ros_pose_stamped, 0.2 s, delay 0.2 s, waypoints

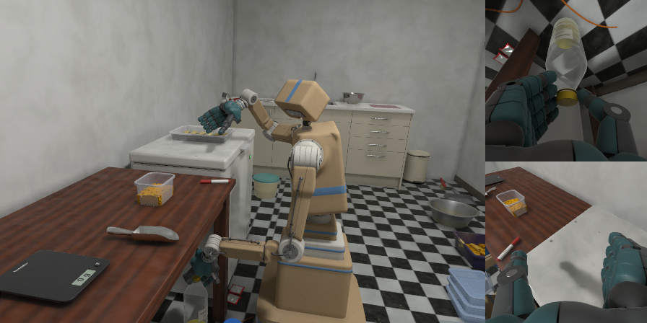R 567 -178 979, 60 55 -58, 69 -73 3, 156, tips 0 -96 181, 43 93 184, 14 93 184, -14 93 184, -43 93 184. L 534 201 329, 39 -32 -87, 64 77 1, 38, tips 0 35 180, 43 -28 184, 14 -28 184, -14 -28 184, -43 -28 184. Camera 91 1483 1286, 18 -94 -27, -98 -19 3
right_pose: {position: {x: 0.5673, y: -0.1780, z: 0.9789}, orientation: {x: -0.823, y: -0.336, z: -0.430, w: 0.157}}
right_gripper: {position: 0.1564}
right_thumb: {thumb_x: 0.0000, thumb_y: -0.0958, thumb_z: 0.1806}
right_index: {index_x: 0.0427, index_y: 0.0929, index_z: 0.1837}
right_middle: {middle_x: 0.0142, middle_y: 0.0929, middle_z: 0.1837}
right_ring: {ring_x: -0.0142, ring_y: 0.0929, ring_z: 0.1837}
right_little: {little_x: -0.0427, little_y: 0.0929, little_z: 0.1837}
left_pose: {position: {x: 0.5338, y: 0.2007, z: 0.3287}, orientation: {x: 0.330, y: 0.908, z: -0.085, w: 0.245}}
left_gripper: {position: 0.0376}
left_thumb: {thumb_x: 0.0000, thumb_y: 0.0350, thumb_z: 0.1804}
left_index: {index_x: 0.0427, index_y: -0.0284, index_z: 0.1835}
left_middle: {middle_x: 0.0142, middle_y: -0.0284, middle_z: 0.1835}
left_ring: {ring_x: -0.0142, ring_y: -0.0285, ring_z: 0.1835}
left_little: {little_x: -0.0427, little_y: -0.0284, little_z: 0.1835}

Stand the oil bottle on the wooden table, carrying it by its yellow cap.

right_pose: {position: {x: 0.5675, y: -0.1777, z: 0.9788}, orientation: {x: -0.822, y: -0.336, z: -0.431, w: 0.158}}
left_pose: {position: {x: 0.5339, y: 0.2005, z: 0.3288}, orientation: {x: 0.334, y: 0.906, z: -0.087, w: 0.245}}
left_gripper: {position: 0.0340}
left_thumb: {thumb_x: 0.0000, thumb_y: 0.0325, thumb_z: 0.1803}
left_index: {index_x: 0.0427, index_y: -0.0243, index_z: 0.1834}
left_middle: {middle_x: 0.0142, middle_y: -0.0243, middle_z: 0.1834}
left_ring: {ring_x: -0.0142, ring_y: -0.0243, ring_z: 0.1834}
left_little: {little_x: -0.0427, little_y: -0.0243, little_z: 0.1834}
